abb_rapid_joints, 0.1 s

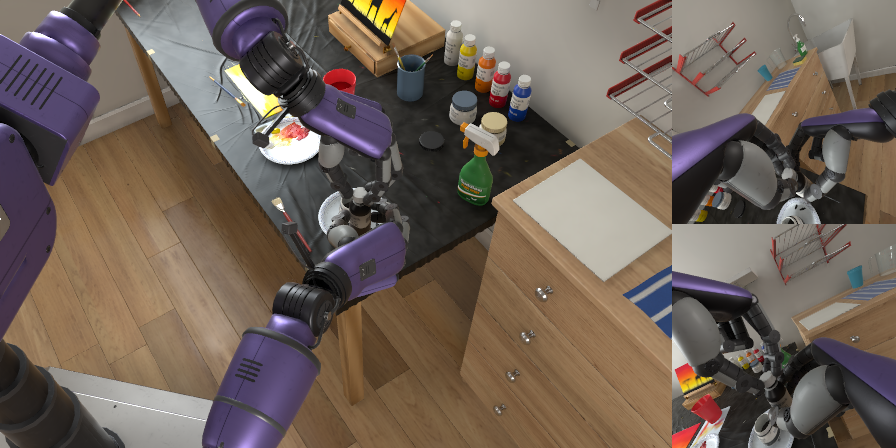R joints 70 -3 -80 79 50 -28 87, 672 462 198, -33 82 -47, 93 37 1, 38, tips 26 49 218, 41 113 219, 11 113 218, -17 75 98, -39 73 89. L joints -29 113 37 129 70 -62 69, 669 466 276, 1 0 -100, -99 -11 -1, 20, tips 26 -57 218, 42 -103 220, 11 -104 218, -18 -75 98, -39 -73 89. Torso joints 404. Camera 865 -407 1339, -17 58 -80, 97 22 -5
T_ROB_R: MoveAbsJ [70.1,-2.7,-79.8,79.2,49.6,-28.5,86.6], vmax, fine, tool0;
T_ROB_R: g_MoveTo 38.5;
T_ROB_R: Set_thumb [26.2,48.5,217.6];
T_ROB_R: Set_index [41.1,113.0,219.4];
T_ROB_R: Set_middle [11.4,113.5,218.4];
T_ROB_R: Set_ring [-17.4,75.3,98.0];
T_ROB_R: Set_little [-38.5,73.4,89.3];
T_ROB_L: MoveAbsJ [-29.2,112.7,37.4,128.9,70.2,-61.5,69.2], vmax, fine, tool0;
T_ROB_L: g_MoveTo 19.9;
T_ROB_L: Set_thumb [26.0,-57.4,217.6];
T_ROB_L: Set_index [41.5,-102.6,219.6];
T_ROB_L: Set_middle [10.8,-104.5,218.3];
T_ROB_L: Set_ring [-17.7,-75.4,97.8];
T_ROB_L: Set_little [-38.9,-73.1,88.7];
Set_torso [404.1];

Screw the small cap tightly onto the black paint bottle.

T_ROB_R: MoveAbsJ [70.2,-2.7,-79.8,79.2,49.9,-28.4,86.6], vmax, fine, tool0;
T_ROB_R: g_MoveTo 23.7;
T_ROB_R: Set_thumb [30.2,71.8,211.4];
T_ROB_R: Set_index [39.6,100.1,215.3];
T_ROB_R: Set_middle [10.9,104.6,215.6];
T_ROB_R: Set_ring [-18.0,75.4,98.0];
T_ROB_R: Set_little [-37.7,73.3,89.4];
T_ROB_L: MoveAbsJ [-29.7,112.7,37.1,129.0,69.5,-61.1,69.8], vmax, fine, tool0;
T_ROB_L: g_MoveTo 5.0;
T_ROB_L: Set_thumb [27.0,-72.4,213.6];
T_ROB_L: Set_index [40.5,-94.6,216.6];
T_ROB_L: Set_middle [10.8,-98.5,216.3];
T_ROB_L: Set_ring [-18.3,-76.1,97.8];
T_ROB_L: Set_little [-38.1,-73.0,88.9];
